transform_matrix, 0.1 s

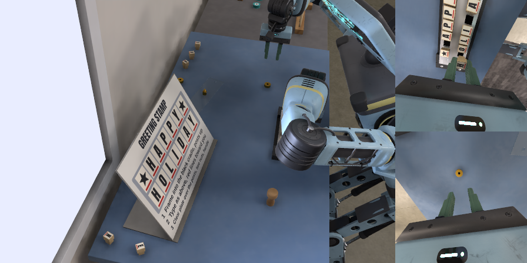R 402 -295 133, 0 0 -100, 99 -10 0, 32. L 315 67 81, -1 0 -100, -99 12 1, 21. Base. Camera 563 1089 1033, 6 -72 -69, -99 -10 2
right matrix: 0.104 0.995 -0.002 0.402 0.995 -0.104 0.002 -0.295 0.001 -0.002 -1.000 0.133; gripper: 0.032
left matrix: -0.119 -0.993 -0.009 0.315 -0.993 0.119 0.004 0.067 -0.003 0.009 -1.000 0.081; gripper: 0.021
base: 0.000 0.000 0.000

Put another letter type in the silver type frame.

right matrix: 0.104 0.995 0.000 0.402 0.995 -0.104 0.002 -0.295 0.002 0.000 -1.000 0.133
left matrix: -0.121 -0.993 -0.008 0.315 -0.993 0.121 0.001 0.068 0.000 0.008 -1.000 0.078; gripper: 0.010
